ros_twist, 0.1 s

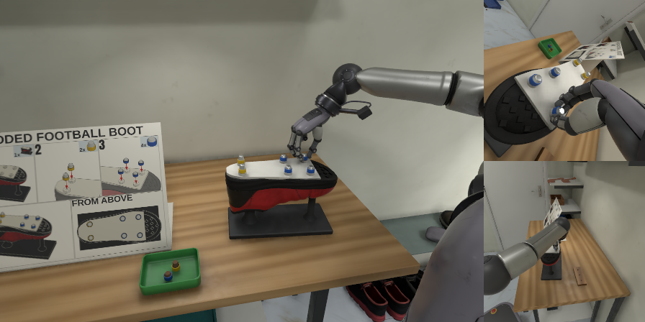R 462 -261 183, -1 -1 -100, 50 87 -1, 10, tips 12 29 104, 20 52 105, 5 52 105, -9 35 48. Base. Camera 101 304 510, 64 -61 -47, -70 -72 0

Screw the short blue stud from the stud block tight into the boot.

twist: {linear: {x: -0.006, y: 0.002, z: -0.001}, angular: {x: -0.01, y: -0.01, z: -1.89}}
gripper: {position: 0.000}
thumb: {thumb_x: 0.000, thumb_y: 0.000, thumb_z: 0.000}
index: {index_x: 0.000, index_y: 0.000, index_z: 0.000}
middle: {middle_x: 0.000, middle_y: 0.000, middle_z: 0.000}
ring: {ring_x: 0.000, ring_y: 0.011, ring_z: -0.010}
cmd_vel: {linear: {x: 0.000, y: 0.000}, angular: {z: 0.00}}
